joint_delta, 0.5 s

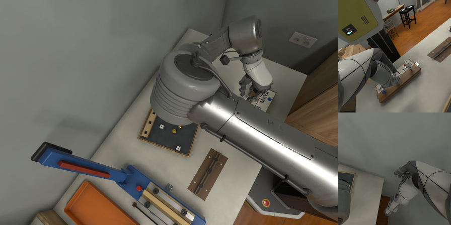R joints 108 49 -65 87 -100 92 -118, 623 -41 461, 0 0 -100, 100 0 0, 104, tips 9 -10 133, 25 112 135, 7 113 135, -11 113 131. L joints 99 44 -109 102 -46 78 65, 414 103 159, -1 15 -99, 100 7 1, 4, tips 16 -35 134, 17 -63 136, 7 -48 69, -11 -45 62. Torso joints 708. Camera 331 442 778, 34 -12 -93, -63 -77 -13

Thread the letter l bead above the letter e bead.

L488497499545532390625496t501493499i501508498m500500500r500500500
